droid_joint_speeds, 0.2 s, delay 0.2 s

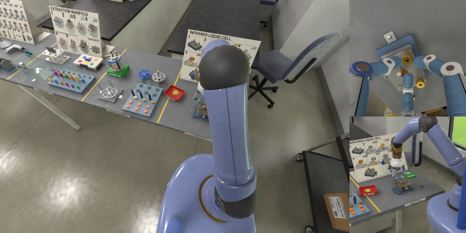R joints -36 34 -32 101 23 52 56, 518 100 88, 0 1 -100, 46 -89 -1, 24, tips 0 -20 146, 17 10 146, -17 11 147. Torso joints 528. Base. Camera 8 164 702, 52 10 -85, 18 -98 0

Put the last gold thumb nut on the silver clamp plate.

[0.44, -0.36, 0.35, 0.36, -0.39, -0.17, -1.74, 0.81, 0.000, -0.009, 0.002, 0.010, 0.005, 0.001, -0.008, -0.002, 0.004, 0.000, 0.000, 0.000, 0.00]
